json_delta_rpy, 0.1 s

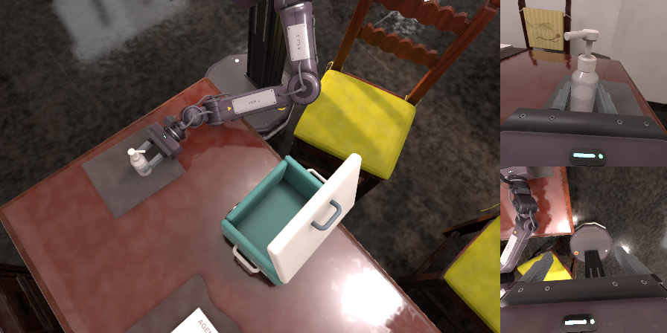R 372 57 369, 0 0 -100, 0 -100 0, 110. L 676 297 64, 99 9 -14, 9 -100 0, 41. Camera 684 770 997, -26 -26 -93, -77 64 3

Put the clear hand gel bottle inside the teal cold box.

{"left": {"position": {"x": -1.0, "y": 0.6, "z": 6.9}, "grip": 0.28}}
